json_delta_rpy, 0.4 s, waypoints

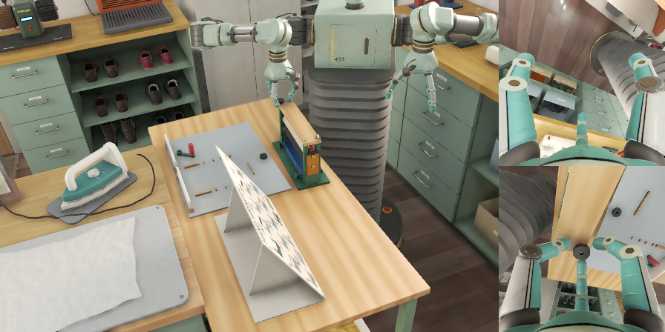R 341 -226 1092, 0 0 -100, 32 -95 0, 40, tips 0 -28 147, 24 14 147, -24 14 146. L 400 210 1154, 0 0 -100, 0 -100 0, 142, tips 0 82 147, 71 -41 147, -71 -41 147. Base. Camera 1751 65 1875, -77 -23 -59, -23 97 -9

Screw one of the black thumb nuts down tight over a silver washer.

{"right": {"position": {"x": -0.2, "y": -0.5, "z": -0.2}, "rotation": {"roll": 0.3, "pitch": 0.2, "yaw": 49.2}, "thumb": {"thumb_x": 0.0, "thumb_y": -0.1, "thumb_z": 0.0}, "index": {"index_x": -0.1, "index_y": -0.1, "index_z": 0.0}, "middle": {"middle_x": 0.7, "middle_y": -0.6, "middle_z": 0.1}}, "left": {"position": {"x": -0.1, "y": -0.1, "z": 0.1}, "rotation": {"roll": 0.0, "pitch": -0.1, "yaw": 0.0}}, "base": {"forward": 0.1, "left": -0.2, "turn_left": 0.0}}
